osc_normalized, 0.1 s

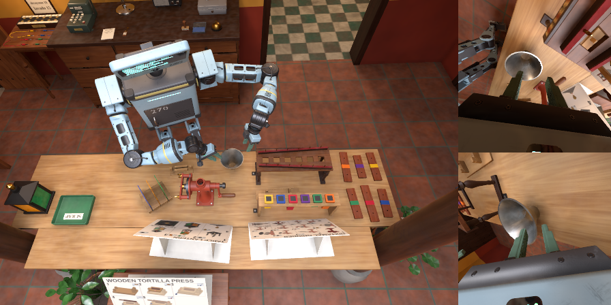R 370 177 120, 11 54 -83, -16 -82 -55, 30. L 408 345 219, 7 -31 -95, 100 1 7, 46. Base. Camera 1141 76 1454, -50 11 -86, 30 95 -5

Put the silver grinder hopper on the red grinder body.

[0.008, 0.029, -0.053, 0.000, 0.000, 0.000, 0.46, 0.000, 0.000, 0.000, 0.000, 0.000, 0.000, 0.16, 0.000, 0.000, 0.000]
